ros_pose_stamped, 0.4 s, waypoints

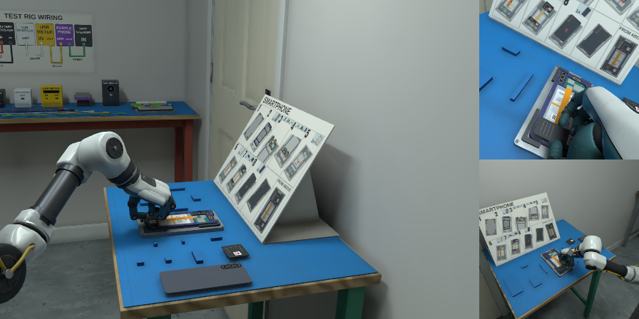R 444 -329 21, 18 15 -97, 63 -77 0, 12, tips 17 27 107, 18 63 108, 6 44 67, -10 42 60, -21 41 55. Base. Camera -439 -890 480, 89 35 -28, 38 -92 4
pose: {position: {x: 0.4437, y: -0.3290, z: 0.0212}, orientation: {x: -0.935, y: -0.333, z: -0.112, w: 0.039}}
gripper: {position: 0.0119}
thumb: {thumb_x: 0.0171, thumb_y: 0.0266, thumb_z: 0.1066}
index: {index_x: 0.0183, index_y: 0.0630, index_z: 0.1080}
middle: {middle_x: 0.0064, middle_y: 0.0440, middle_z: 0.0674}
ring: {ring_x: -0.0101, ring_y: 0.0416, ring_z: 0.0598}
little: {little_x: -0.0213, little_y: 0.0407, little_z: 0.0545}
base: {forward: 0.0000, left: 0.0000, turn_left: 0.000}

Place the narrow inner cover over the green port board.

pose: {position: {x: 0.4437, y: -0.3285, z: 0.0156}, orientation: {x: -0.935, y: -0.333, z: -0.111, w: 0.039}}
gripper: {position: 0.0091}
thumb: {thumb_x: 0.0168, thumb_y: 0.0281, thumb_z: 0.1057}
index: {index_x: 0.0187, index_y: 0.0597, index_z: 0.1065}
middle: {middle_x: 0.0065, middle_y: 0.0439, middle_z: 0.0670}
ring: {ring_x: -0.0102, ring_y: 0.0415, ring_z: 0.0591}
little: {little_x: -0.0211, little_y: 0.0406, little_z: 0.0541}
base: {forward: 0.0001, left: -0.0001, turn_left: 0.000}
